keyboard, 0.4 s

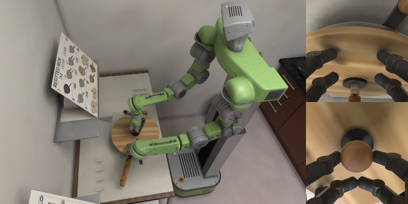R -68 1154 715, 0 100 -1, 42 0 91, 35, tips 18 -25 146, 18 26 146, -18 7 141, -18 -7 141. L -66 1192 612, -9 85 51, -98 1 -19, 51, tips 18 33 146, 18 -34 147, -18 -33 147, -18 33 147. Base. Camera 1327, 2 78 63, 100 -2 0

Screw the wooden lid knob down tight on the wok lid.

R> a1 f1 s3 e7 x15 thumb 0 -1 1 L> index 0 1 -1
